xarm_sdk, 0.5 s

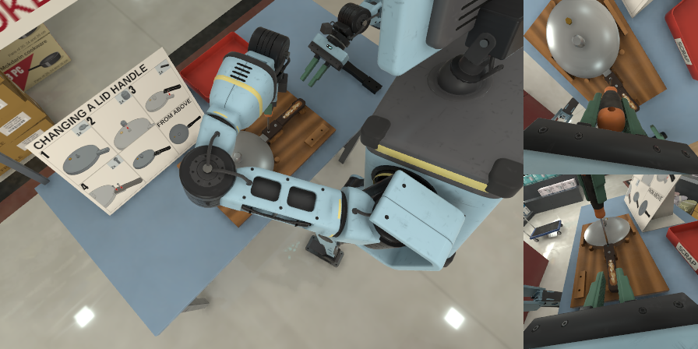R 377 -98 127, 15 83 -53, 98 -18 1, 20. L 407 74 193, -2 0 -100, 47 -88 -1, 33. Base. Camera 147 487 952, 20 -29 -94, -83 -56 0
right.set_servo_cartesian([377.4, -98.4, 126.8, 179.3, -57.8, 80.4])
right.set_gripper_position(158)
left.set_servo_cartesian([406.7, 74.1, 193.4, -179.5, 0.9, 28.3])
left.set_gripper_position(254)
base.move(0.0, 0.0, 0.0)

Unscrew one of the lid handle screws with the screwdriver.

right.set_servo_cartesian([378.0, -98.4, 126.6, 179.4, -57.8, 80.3])
left.set_servo_cartesian([406.4, 75.7, 195.0, -179.6, -0.2, 77.2])
left.set_gripper_position(4)
base.move(-0.2, 0.1, 0.0)
